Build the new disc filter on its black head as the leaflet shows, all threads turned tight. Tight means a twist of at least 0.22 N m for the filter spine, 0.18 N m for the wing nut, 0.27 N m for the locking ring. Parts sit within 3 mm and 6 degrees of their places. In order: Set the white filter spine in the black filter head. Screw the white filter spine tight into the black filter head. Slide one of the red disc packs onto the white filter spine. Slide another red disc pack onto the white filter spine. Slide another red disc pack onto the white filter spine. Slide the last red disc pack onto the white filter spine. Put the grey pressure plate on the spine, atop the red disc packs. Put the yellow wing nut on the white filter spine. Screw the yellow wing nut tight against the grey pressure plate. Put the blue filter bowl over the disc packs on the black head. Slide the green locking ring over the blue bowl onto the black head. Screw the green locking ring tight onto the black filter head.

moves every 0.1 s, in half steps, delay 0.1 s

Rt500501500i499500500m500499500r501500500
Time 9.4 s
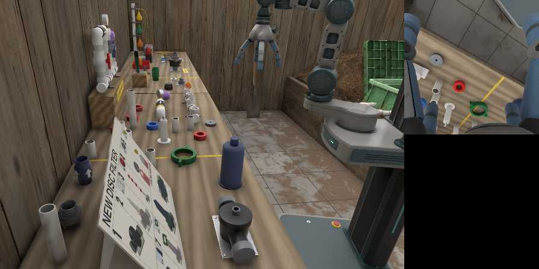C525 R564555566500600500491500400161t500407658i593500658m500593658r407500658e629499538

R500498500t500512500i488500500m500488500r512500500
hold
R500498500t500511499i489500499m500489499r511500499
R500498500t500510499i490500499m500490499r510500499
Rt500511500i489500500m500489500r511500500
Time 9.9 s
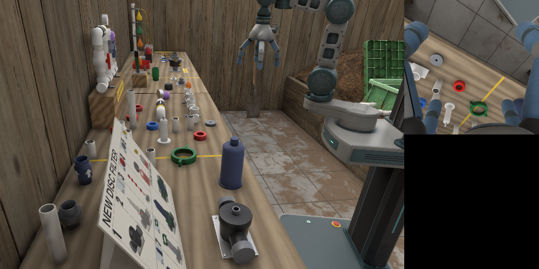C525 R564555566500600500491500400144t500419658i582500658m500582658r418500658e629499538

Rt500513500i488500500m500488500r512500500
Rt500513500i488500500m500488500r512500500
Rt500512500i488500500m500488500r512500500
Rt500512500i488500500m500488500r512500500
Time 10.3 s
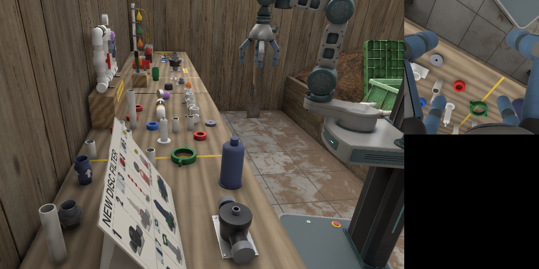C525 R564555566500600500491500400116t500434657i569500658m500569658r431500658e629499538

Rt500512500i488500500m500488500r512500500 B504500499
Rt500512500i488500500m500488500r512500500 B512500497
Rt500512500i488500500m500488500r512500500 B523500494
Rt500512500i488500500m500488500r512500500 B534500491
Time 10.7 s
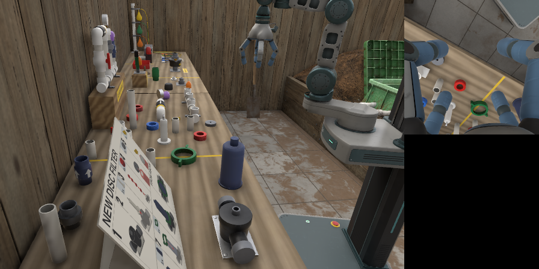C525 R562555567500600500491500400088t500449657i555500658m500555658r445500658e627499538

Rt500511500i488500500m500488500r512500500 B544500489
Rt500505500i488500500m500488500r512500500 B552499487
Rt500504500i494500500m500494500r506500500 B559499485
Rt500501500i498500500m500498500r502500500 B563499485
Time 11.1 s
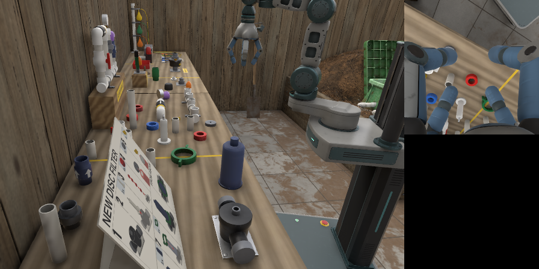C525 R546555572500600500488500401061t500462657i541500658m500541658r459500658e610499542

Rt500507498i492500497m500492497r508500497 B566499486
Rt500501499i497500499m500497499r503500499 B566499485
Rt500499500i499500500m500499500r501500500 B565499485
Rt500497501 B562499486
